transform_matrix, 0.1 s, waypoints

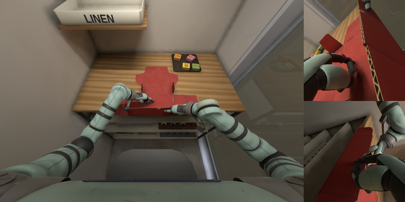R 376 -129 881, 44 -8 -89, 19 98 0, 0, tips 27 66 79, 25 95 101, 5 34 53. L 458 43 821, 5 -13 -99, -36 92 -14, 0, tips 28 -66 79, 24 -93 102, 4 -34 54. Base. Head 0 52. Camera 110 -1 1389, 54 0 -84, 0 -100 0
right matrix: -0.875 0.191 0.444 0.376 0.172 0.982 -0.083 -0.129 -0.452 0.003 -0.892 0.881; gripper: 0.000; thumb: 0.027 0.066 0.079; index: 0.025 0.095 0.101; middle: 0.005 0.034 0.053
left matrix: -0.930 -0.364 0.047 0.458 -0.367 0.921 -0.132 0.043 0.005 -0.140 -0.990 0.821; gripper: 0.000; thumb: 0.028 -0.066 0.079; index: 0.024 -0.093 0.102; middle: 0.004 -0.034 0.054
base: 0.000 0.000 0.000
head: 0.000 0.908

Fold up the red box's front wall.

right matrix: -0.877 0.251 0.409 0.397 0.228 0.968 -0.105 -0.132 -0.423 0.001 -0.906 0.871; thumb: 0.027 0.067 0.079; index: 0.021 0.091 0.103
left matrix: -0.932 -0.362 0.035 0.456 -0.364 0.927 -0.093 0.045 0.001 -0.099 -0.995 0.812; thumb: 0.028 -0.066 0.080; index: 0.023 -0.074 0.106
base: 0.001 0.000 0.000
head: 0.007 0.905
